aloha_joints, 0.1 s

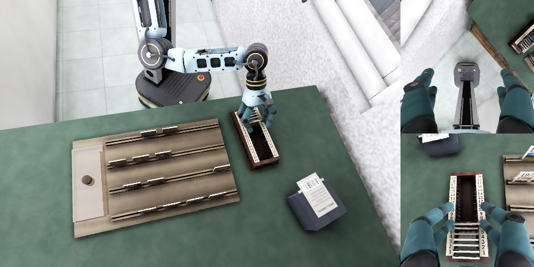R joints 29 34 -22 96 13 -90 150, 590 -355 84, 47 -33 -82, -65 -76 -7, 45, tips 19 -31 131, 19 31 131, -19 30 131, -19 -32 131. L joints 120 6 -99 64 -61 98 -32, 494 -4 335, 0 0 -100, 0 -100 0, 112, tips 19 66 131, 19 -66 131, -19 -66 131, -19 66 131. Torso joints 678. Base. Camera 556 -771 759, -14 38 -92, 84 54 10
[2.095, 0.105, -1.735, 1.124, -1.057, 1.706, -0.560, 1.00, 0.019, 0.066, 0.131, 0.019, -0.066, 0.131, -0.019, -0.066, 0.131, -0.019, 0.066, 0.131, 0.513, 0.594, -0.386, 1.684, 0.235, -1.571, 2.614, 0.41, 0.019, -0.031, 0.131, 0.019, 0.031, 0.131, -0.019, 0.030, 0.131, -0.019, -0.032, 0.131, 0.678, 0.000, 0.000, 0.000]

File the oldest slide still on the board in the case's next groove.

[2.096, 0.104, -1.734, 1.123, -1.057, 1.707, -0.560, 1.00, 0.019, 0.066, 0.131, 0.019, -0.066, 0.131, -0.019, -0.066, 0.131, -0.019, 0.066, 0.131, 0.553, 0.577, -0.453, 1.625, 0.201, -1.585, 2.615, 0.48, 0.019, -0.036, 0.131, 0.019, 0.035, 0.131, -0.019, 0.033, 0.131, -0.019, -0.032, 0.131, 0.677, 0.000, 0.000, 0.000]
